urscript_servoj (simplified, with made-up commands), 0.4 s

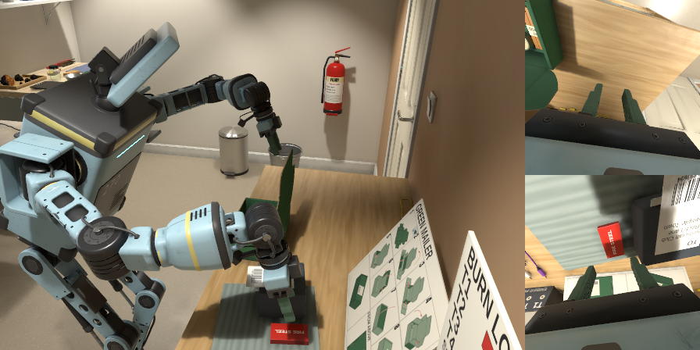R joints 109 40 -70 61 75 -85 10, 689 -363 952, 26 4 -96, -15 99 1, 62. L joints 125 59 -86 108 82 -84 48, 550 308 1018, 35 -2 -94, 2 100 -1, 36. Torso joints 402. Base. Camera 763 -1042 1605, -17 88 -45, 98 19 0
right: servoj([1.9063, 0.6923, -1.2224, 1.0597, 1.3060, -1.4777, 0.1828])
right: rq_move(112)
left: servoj([2.1785, 1.0362, -1.5006, 1.8863, 1.4384, -1.4748, 0.8331])
left: rq_move(171)
set_torso([0.402])
set_base([0.000, 0.000, 0.0000])

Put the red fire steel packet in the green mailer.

right: servoj([1.8286, 0.6817, -1.2234, 1.0555, 1.2755, -1.4027, 0.1899])
